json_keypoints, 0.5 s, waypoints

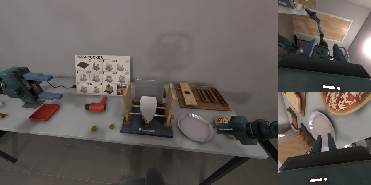R 464 -339 832, 47 48 -74, -45 -59 -67, 20. L 360 312 1101, 0 -100 -1, 0 -1 100, 60. Base. Camera 115 10 1298, 78 9 -61, 11 -99 0
{"right": {"points": [407.4, -396.8, 920.5, 472.9, -327.5, 845.0, 454.8, -350.8, 818.3]}, "left": {"points": [359.5, 431.5, 1102.0, 359.7, 311.3, 1141.3, 359.9, 311.7, 1061.4]}, "base": [0.0, 0.0, 0.000]}

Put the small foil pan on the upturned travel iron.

{"right": {"points": [396.5, -403.7, 923.3, 455.9, -331.0, 845.9, 436.8, -354.1, 819.8]}, "left": {"points": [359.4, 431.7, 1102.3, 359.6, 311.5, 1141.6, 359.8, 311.9, 1061.7]}, "base": [0.2, 0.0, 0.000]}
